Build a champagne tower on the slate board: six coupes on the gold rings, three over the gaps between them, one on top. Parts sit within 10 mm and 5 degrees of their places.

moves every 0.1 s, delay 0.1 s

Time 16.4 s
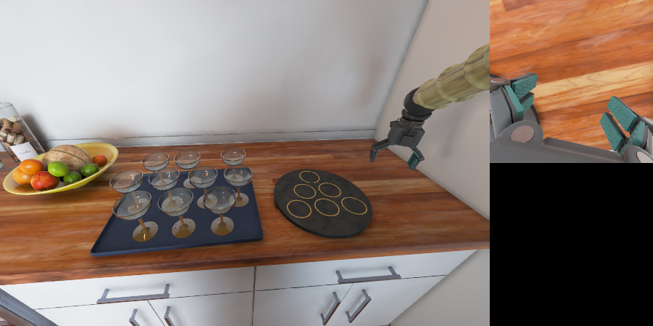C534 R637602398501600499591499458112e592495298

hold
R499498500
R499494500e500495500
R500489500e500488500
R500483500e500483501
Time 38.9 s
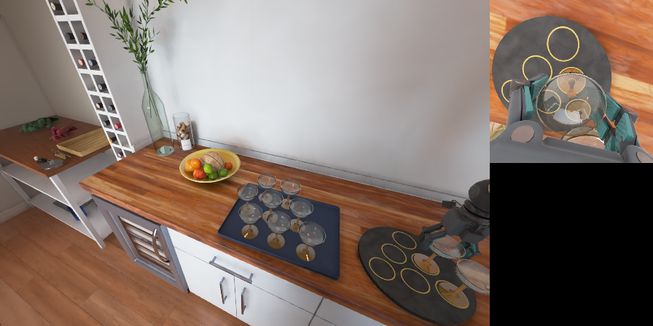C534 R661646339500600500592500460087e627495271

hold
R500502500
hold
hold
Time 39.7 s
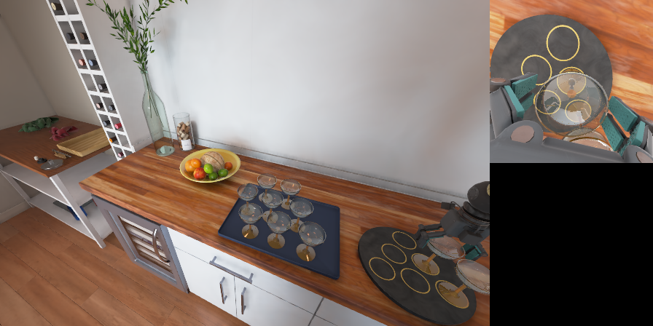C534 R661647339500600500592500460112e627496272

R493474501
R484468502500499500500
R470471504500495500500
R458480505500491500500
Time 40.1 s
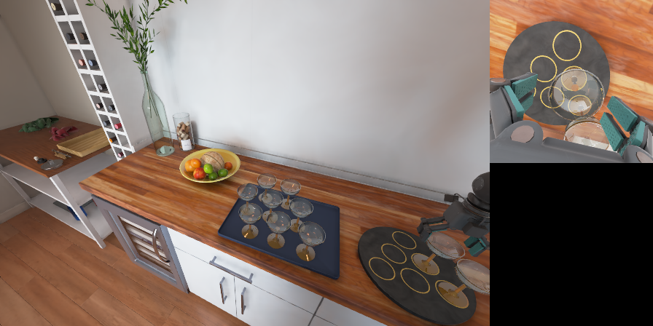C534 R658637340500600500592500461112e623489268

R450490506499489500500e479486501
R448497507499488500500e480490505
R447500507500488500500
R446500507500488500500
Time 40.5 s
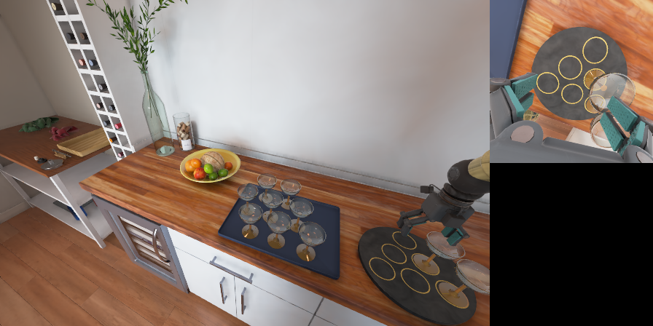C534 R635632342501600500597499478112e610482269

R447500506500488501500
R447500506500488501500
R448501507500489501500
R447500507500488501500
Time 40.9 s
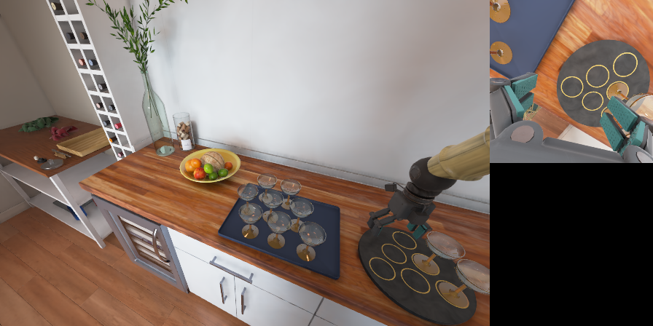C534 R612632345501600500600499495112e600479273

R446500506500488500500
R446500507500488500500
R447500507500488501500
R447500507500488501500
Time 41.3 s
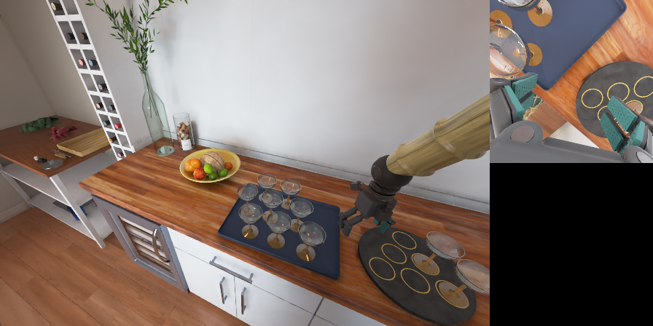C534 R592632348501600500599499511112e591477277

R449501506500489501500e481500509
R450501506500489501500e482501509
R456502505500491501500e483502510
R466504504501493501500e486503510
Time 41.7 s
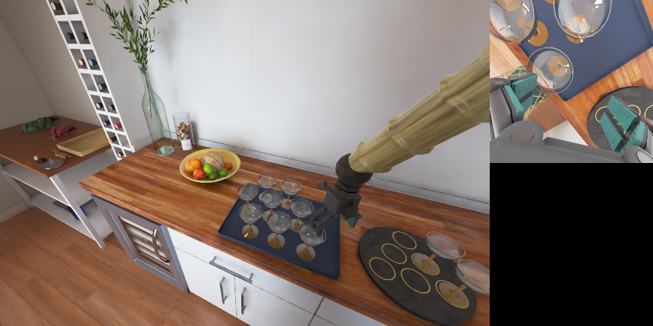C534 R569633351501600500596499529112e581477282

R479508503501496501500e491504509
R489509501e495505508
R496506501e500504505
R499502500
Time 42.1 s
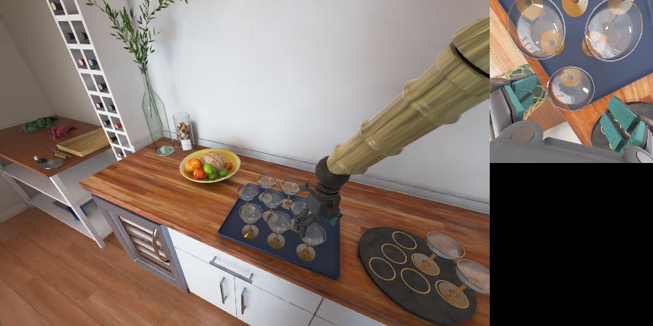C534 R559636352500600500594500535112e575479286

hold
hold
R500508500
R500518501
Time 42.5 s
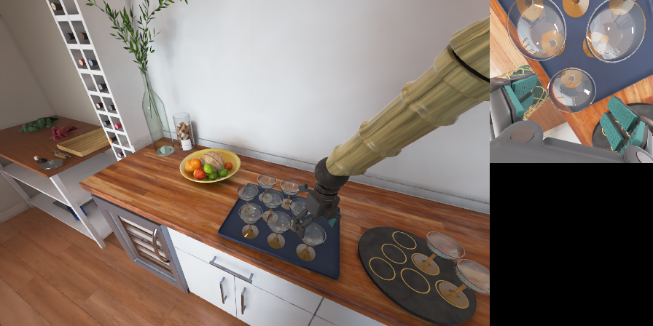C534 R558636352500600500594500535112e575479286

R500526502
R500528501
R499522500
R499512500
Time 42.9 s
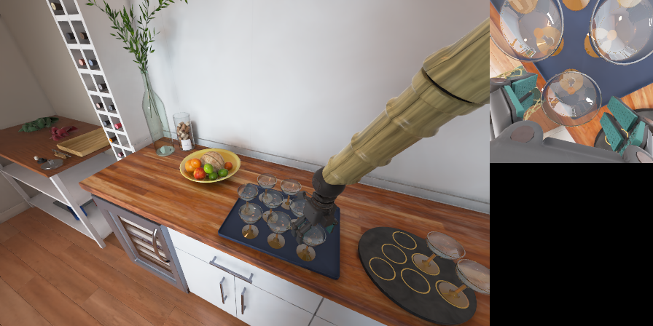C534 R559646352500600500594500535112e574485293

R500505500
hold
hold
R500499500500500500473
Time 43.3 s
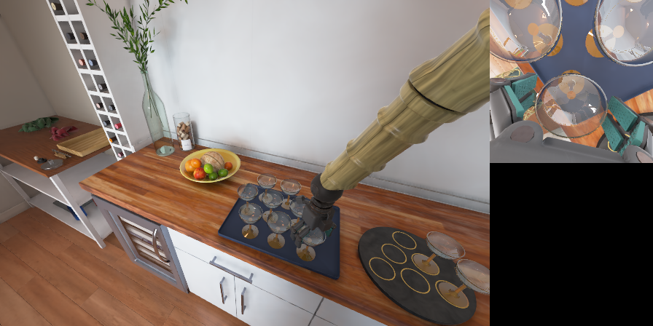C534 R558650353500600500594500535112e573487296

hold
hold
hold
hold
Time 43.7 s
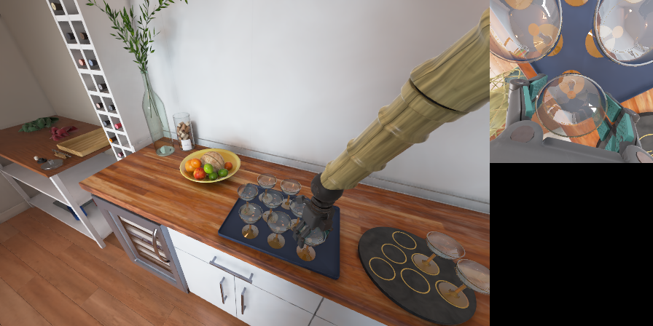C534 R559649353500600500594500535089e573486296

hold
R500494500500500500490
R501488499499501500490
R507484497500503500490
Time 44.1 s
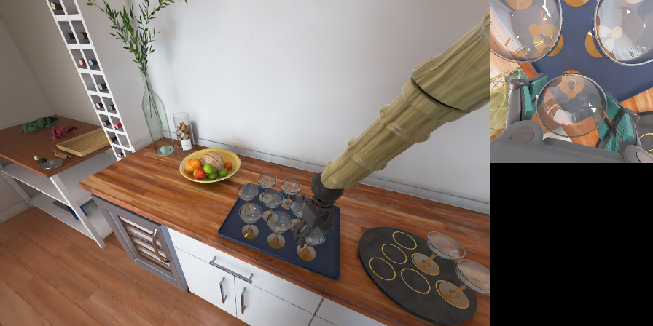C534 R559647352500600500594500534088e574485294

R515484495500507500500
R522487493500512500500
R525491492500516500500
R526493491499517500500
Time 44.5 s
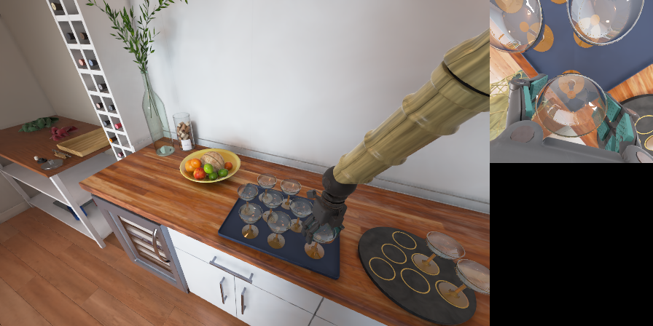C534 R566642350500600500598500521088e576482289

R527493491499518500500
R528493492500518499500
R527494491500517499500
R527494491500517500500
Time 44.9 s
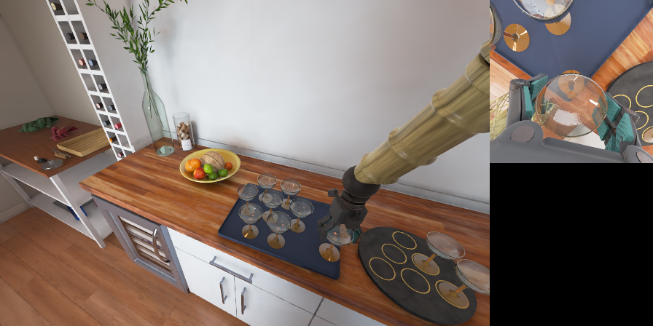C534 R579639346500600500600500491088e579478283

R527494491500518500500
R528495491499518500500
R528495491499518500500
R527495492500518499500
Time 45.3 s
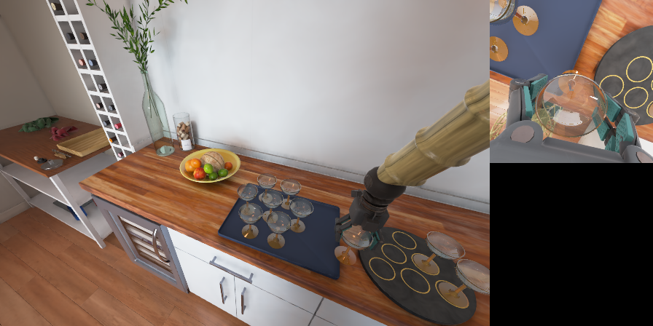C534 R590637342499600500595501468088e582477281

R527495491500518499500
R527495491500517500500
R528495491500517500500
R528495491500518500500
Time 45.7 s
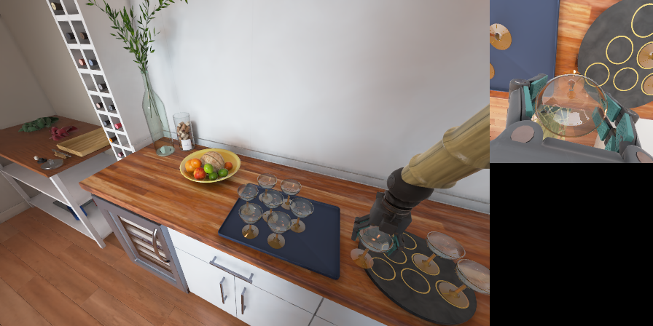C534 R602635338499600500583501444088e584475277

R527495491499518499500
R527495491499518499500
R527495491500518500500e507499495
R528496491500517500500e509500494
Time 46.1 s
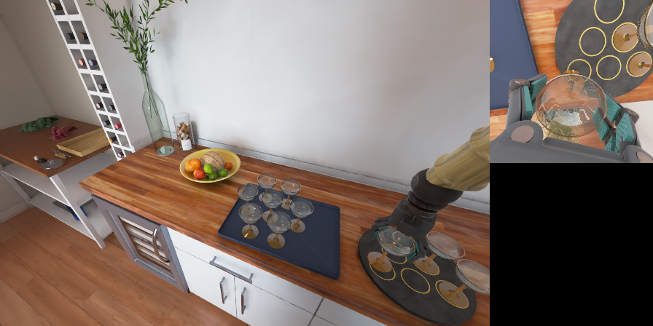C534 R614633334500600500564500423088e586475275

R529497491500517500500
R528497491500518500500
R527496491499518499500
R527498491499518499500
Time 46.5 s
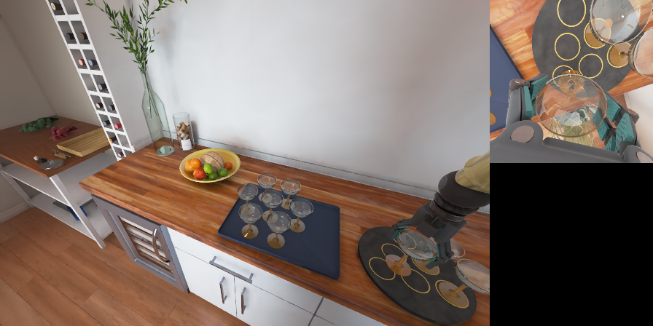C534 R627632330499600500541500409088e590475273

R527500491500517500500
R527503491500517500500
R526506492500515499500
R517509495500509499500
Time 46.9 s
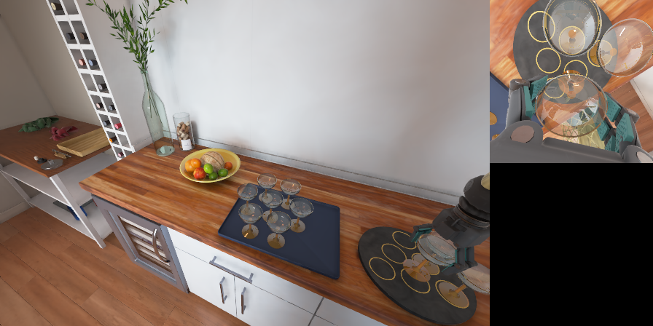C534 R638632327499600500516500401088e592476274

R507511498
R502507499
R500502499500500500500
hold
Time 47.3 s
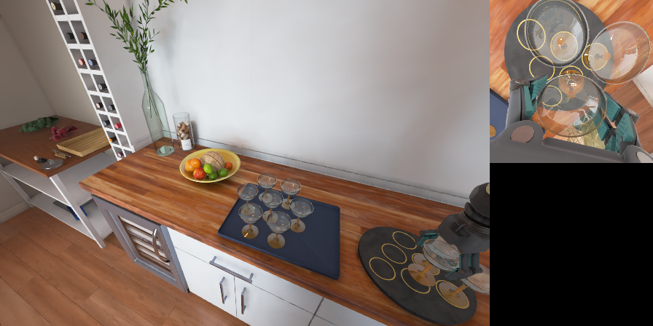C534 R642636325500600500511500401088e595479276

hold
hold
hold
R500505500
R500513500
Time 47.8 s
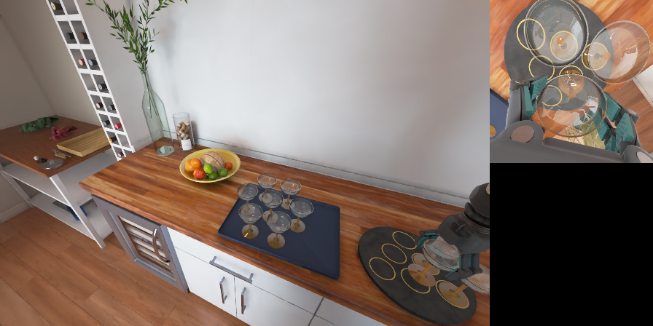C534 R642637325500600500511500401088e596479277

R500519501
R500520501
R500515500
R499509500
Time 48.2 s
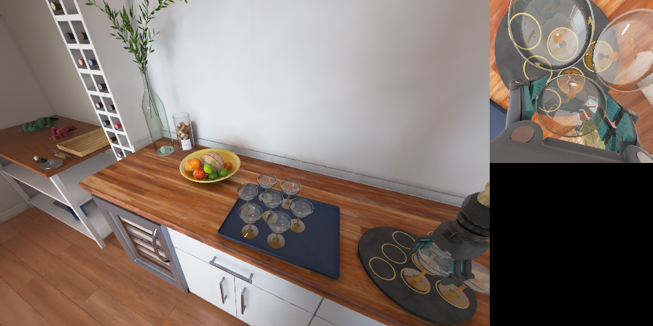C534 R642645325500600500511500401088e599483280

R499505500
R499504500500500500524
hold
hold
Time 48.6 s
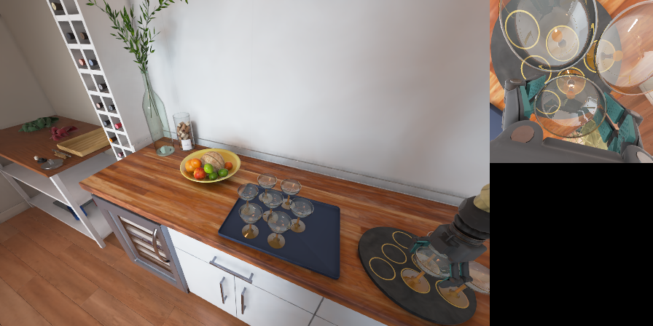C534 R642647325500600500511500401112e601485282

hold
hold
hold
hold
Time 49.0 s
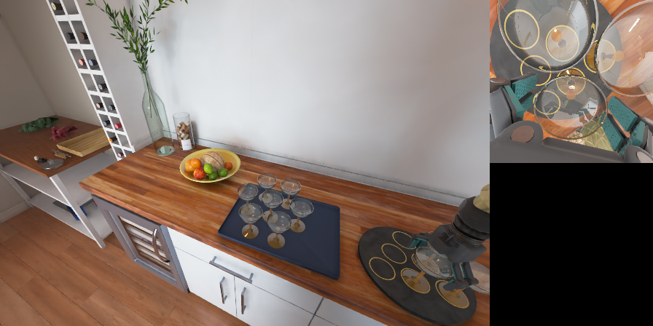C534 R642647326500600500511500401112e601485282

hold
R500498500
R499492500
R498484500
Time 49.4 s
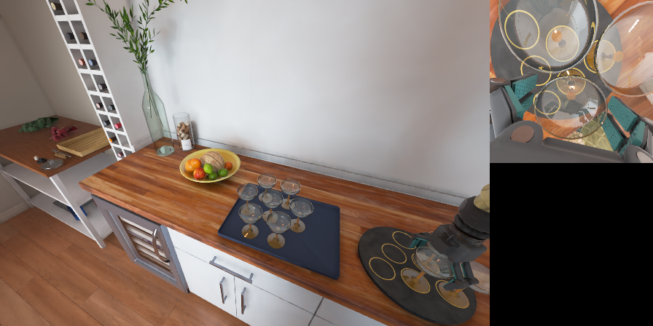C534 R642646326500600500511500401112e601485282

R494475503
R488469508
R476472516
R465480523
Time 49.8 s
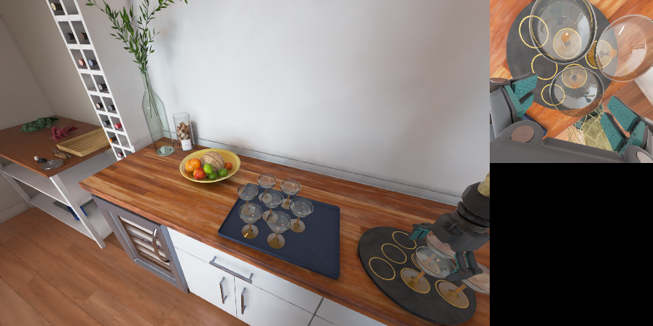C534 R638635328500600500511500401112e594479278

R458490527
R456497530
R456500529
R456500529
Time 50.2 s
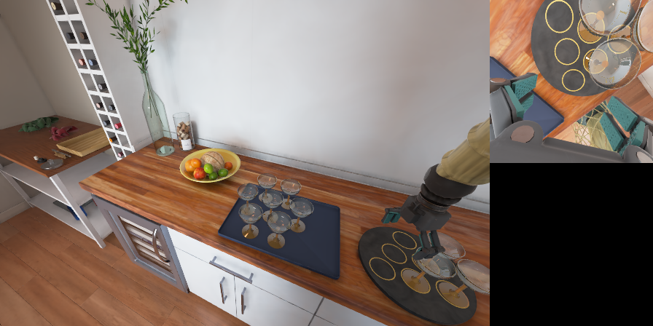C534 R621632340500600500511500401112e579477282

R456500529e473504513
R456501529e474505513
R456501529e472506513
R456500529e470507512
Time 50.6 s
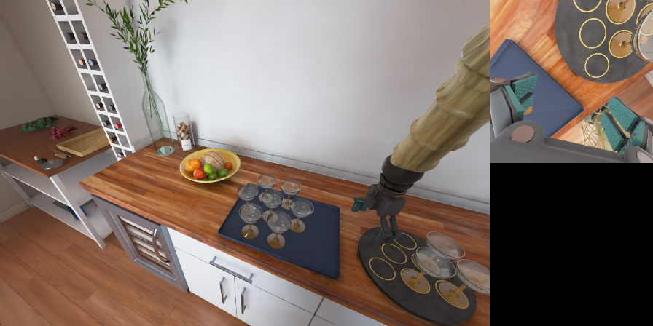C534 R601632353500600500511500401112e565479289

R455500529e478507509
R456500529e494505506
R457500528e499505507
R458500529e502506508
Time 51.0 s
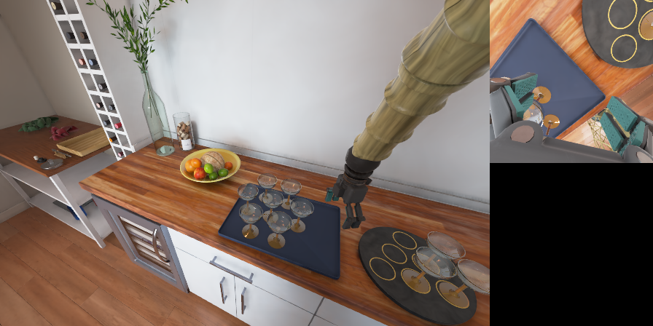C534 R582632366500600500511500401112e556482293

R457501529e504509509
R458501528e503510510
R464502524e501510511
R472504519e503510511
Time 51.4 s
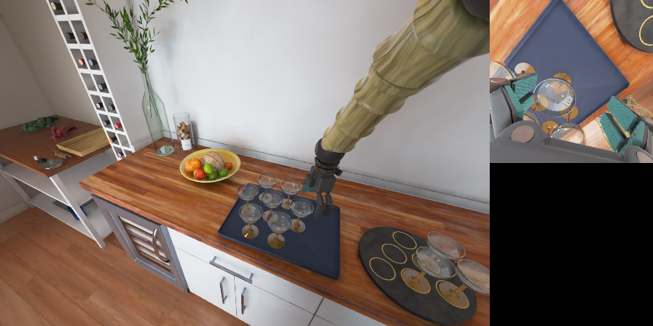C534 R564633378500600499511499401112e555485297

R482507512e506509509
R491509506e507508507
R497506502e506504504
Re503501501
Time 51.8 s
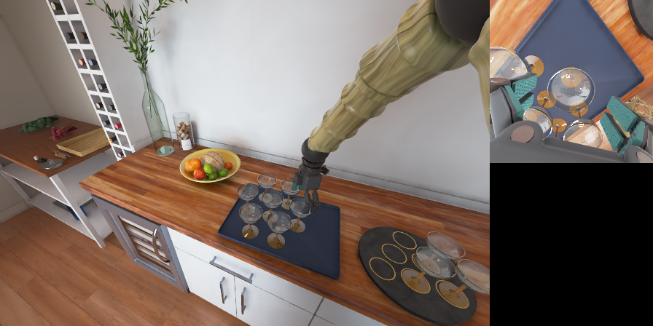C534 R557636383500600500511500401112e556489301

hold
R500500499
R500501500
R500509500
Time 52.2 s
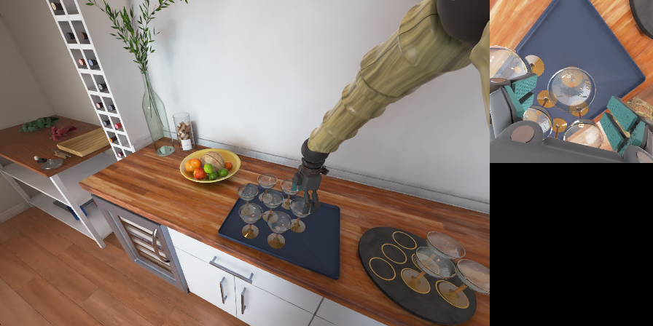C534 R557636383500600500511500401112e557490301

R500517500
R499524500
R499526500
R500522500
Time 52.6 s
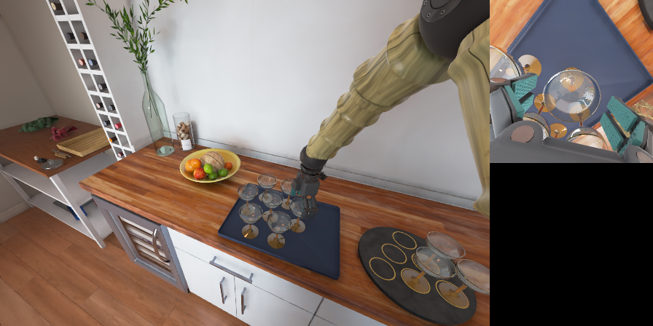C534 R557646383500600500511500401112e557495306

R500513500
R500505500
R500501499
hold
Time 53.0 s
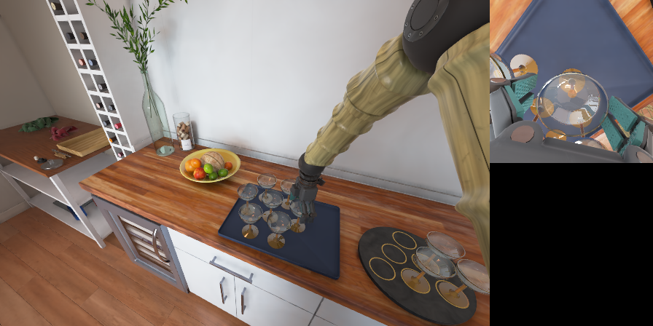C534 R557649383500600500511500401112e557497308

R500500500500500500473
hold
hold
hold
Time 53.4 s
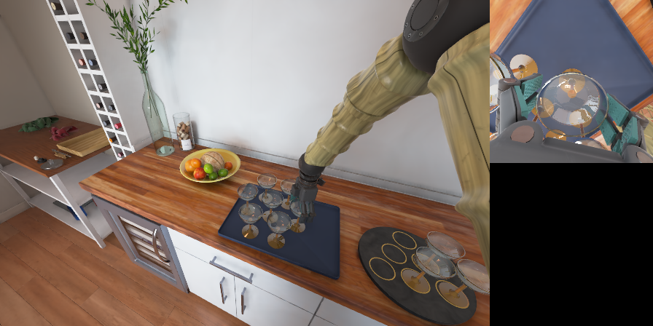C534 R557649383500600500511500401089e557497308

hold
hold
R500500500500500500495
hold
hold
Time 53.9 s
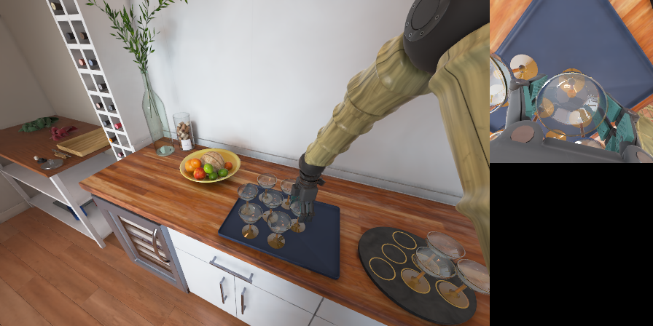C534 R557649383500600500511500401089e557497308

hold
hold
R500493500500500500490
R501487499
R508483496500502500500
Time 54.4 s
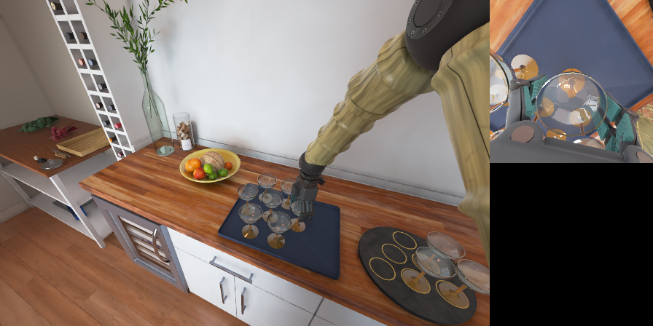C534 R557648383500600500511500401088e557496307

R517483492500505500500
R530483488499510500500
R540485484499514500500e517487486
R545486482500517500500e520487485
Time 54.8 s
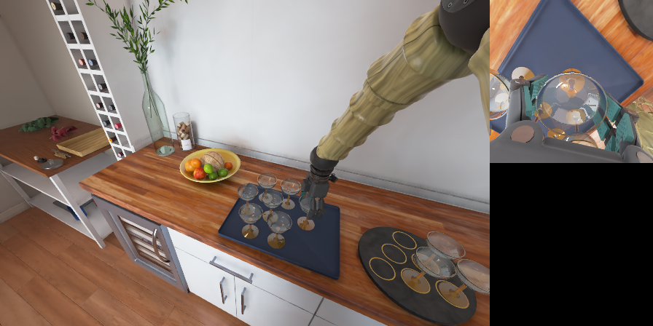C534 R569640378500600500497500400088e562490301

R547487481500518500500
R548488481500518500500
R547489481499517499500
R548490481499517499500
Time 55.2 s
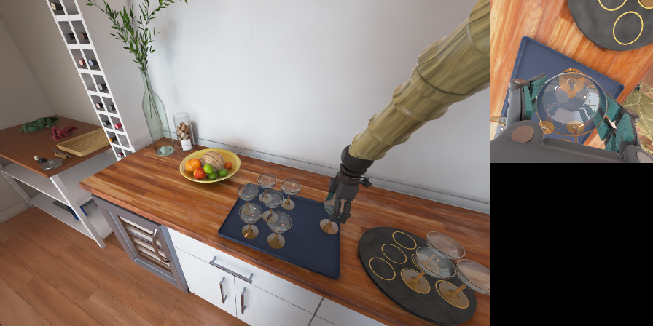C534 R587635371499600500474500404088e568486296

R548490481500517500500
R548489480500518500500e519493487
R548489480499518499500e517494488
R548491481499517499500e515496490
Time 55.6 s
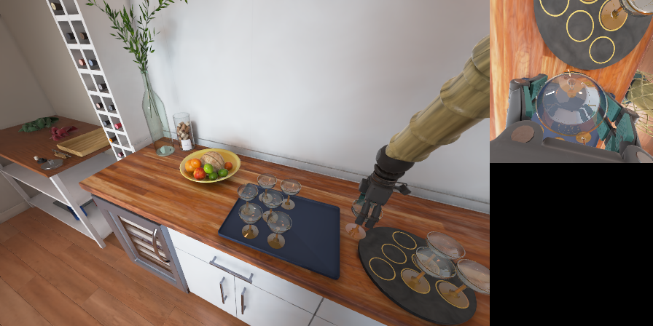C534 R611631361499600500446499416088e578482289

R548493482500517499500
R547496481500517500500
R546500481500517500500
R539508484500514499500
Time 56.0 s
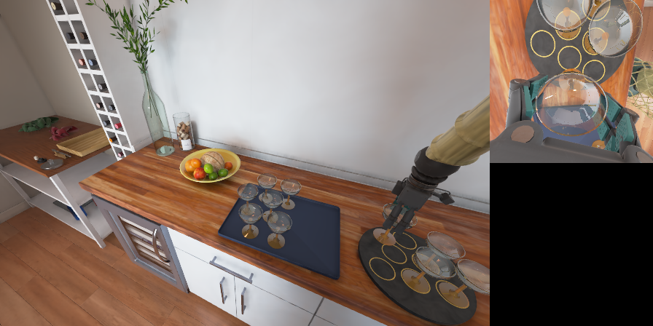C534 R629629353499600500429499430088e584482286

R529514489499511499500
R516516494499507499500
R505514498
R500507500
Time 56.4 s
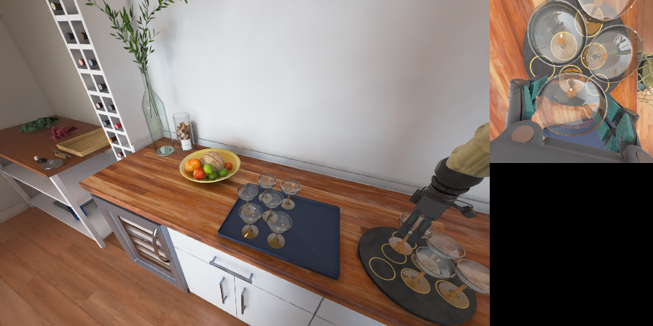C534 R640635349499600499419499441088e590485288

R499501500
hold
hold
R499506501
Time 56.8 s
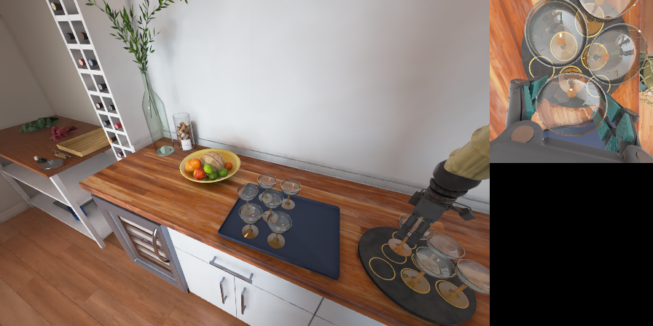C534 R640636349500600500419500441088e590486289

R499514502
R499520502
R499520502e511511507
R499515501e510508504
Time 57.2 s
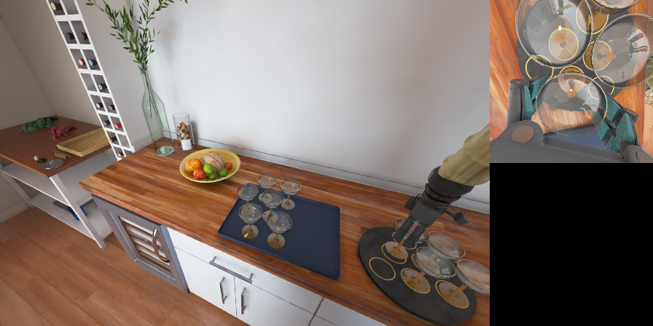C534 R640644350500600499419500441088e593491293

R499509500e505505503
R499505499e502503502
R499504500500500500524e501502502
Re501501501
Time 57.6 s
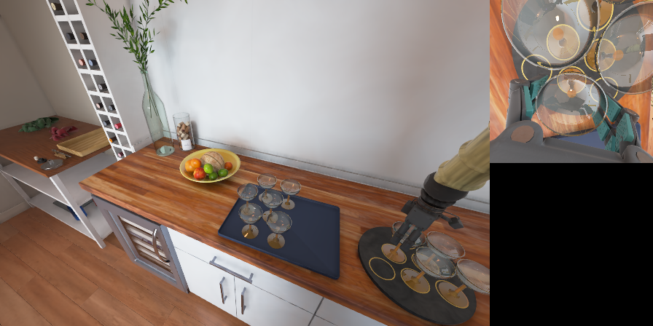C534 R639647350500600500419500441088e595492294

R500502500
hold
hold
hold
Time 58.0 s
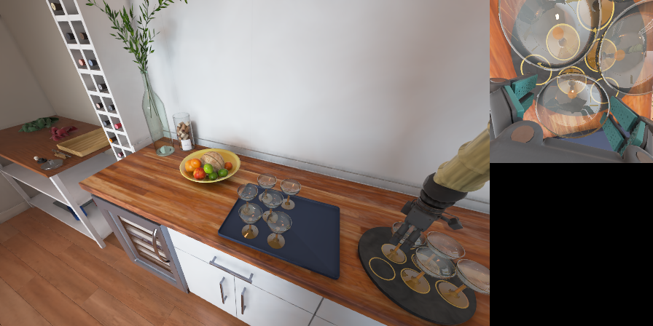C534 R639647350500600500419500441112e595493294

hold
hold
R500492500
R498482500
R492472501
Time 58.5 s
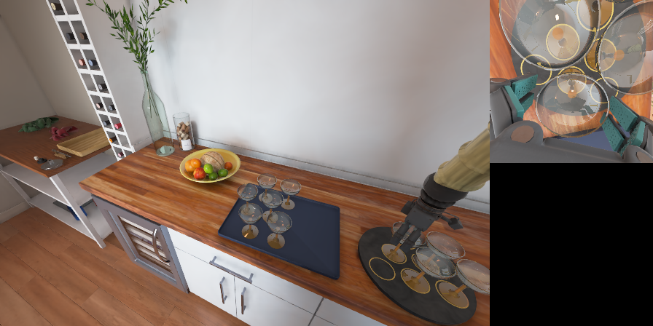C534 R639645350500600500419500441112e593491293

R482467502500499500500
R467472504500498500500
R454482506500497500500
R448492507500496500500
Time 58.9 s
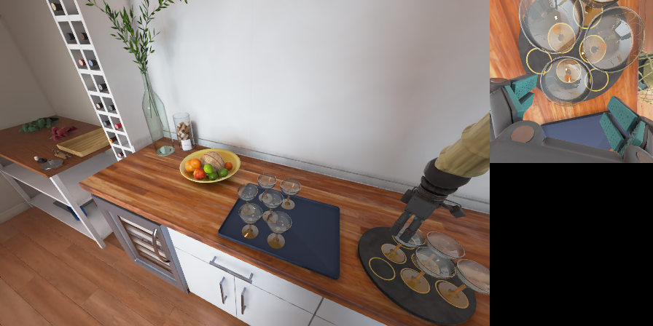C534 R632634351500600500420500440112e585484289

R445498508500495500500
R445500508500495501500
R445500507500496501500e470496501
R446500507500496500500e470496500
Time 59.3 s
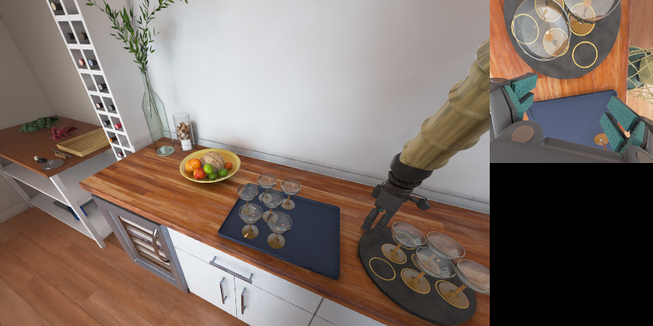C534 R608632354500600500424500435112e570481290

R445501507500496500500
R446500507500496501500
R445500507500496501500e484497497
R446500507500495501500e497497496
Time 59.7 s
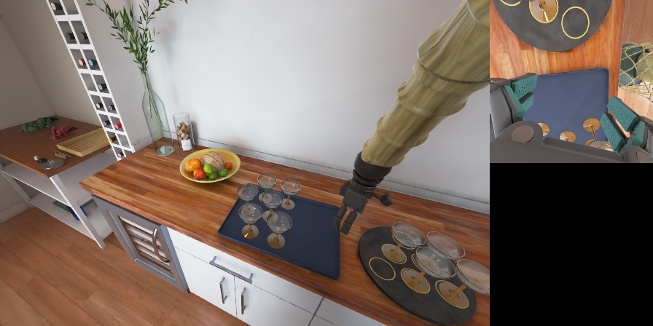C534 R585632358501600500428500430112e555479290

R446500508500495501500e498498498
R447500508500496501500e499500499
R445500508500496501500e503501501
R446500507500496501500e500502503
